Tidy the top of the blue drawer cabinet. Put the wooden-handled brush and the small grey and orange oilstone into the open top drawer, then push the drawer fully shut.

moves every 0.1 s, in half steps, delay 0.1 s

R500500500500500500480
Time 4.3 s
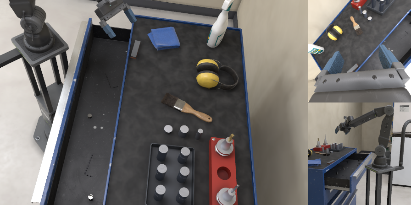C557 R496728477561561449430512429094

R511510492500500504500
R527528480502498513500
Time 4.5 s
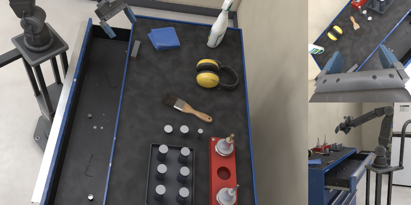C557 R497729476561561449430511429094

R547544469504494518500
R561556460505492521500
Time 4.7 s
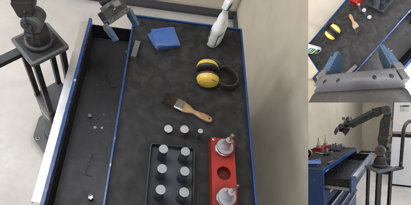C557 R501733473557566452431507428087

R567562457504490518500
R568564455505490516500
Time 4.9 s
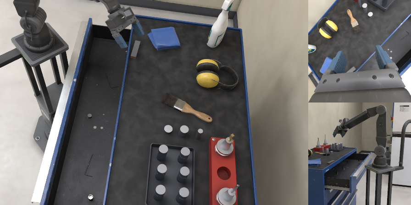C557 R507738470554570454432504426074

R569562453504488514500
R571562454503488511500
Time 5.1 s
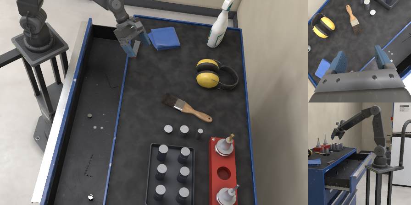C557 R516747464552575458436501423074

R571562454502486508500
R571562454503486504500
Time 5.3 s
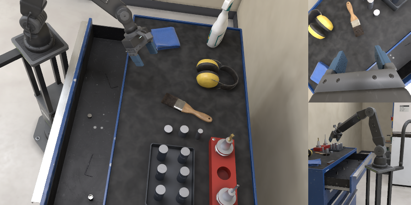C557 R521752460551576461439500421074

R572560455502486501500
R572560455500486500500
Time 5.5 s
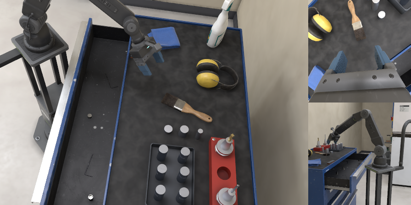C557 R531760454552578465444500417074

R571558454499486497500
R571558454498486495500
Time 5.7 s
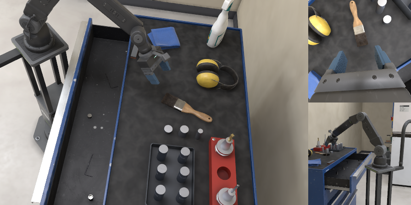C557 R539767449554577468448500414074

R562550461497488494500
R547536469496490495500
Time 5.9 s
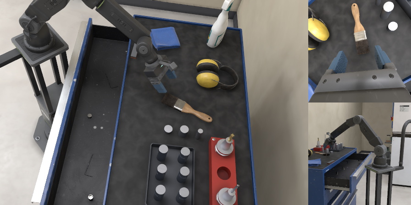C557 R545773445557576470452501412074

R528520481496494495500
hold
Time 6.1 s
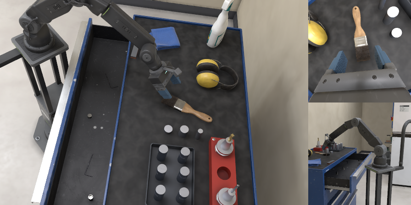C557 R548775443559575470454500411074

hold
hold
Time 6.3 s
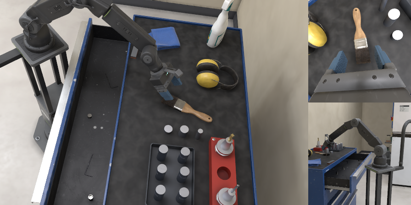C557 R549775442560574470455500411074

R503502499
R514516492
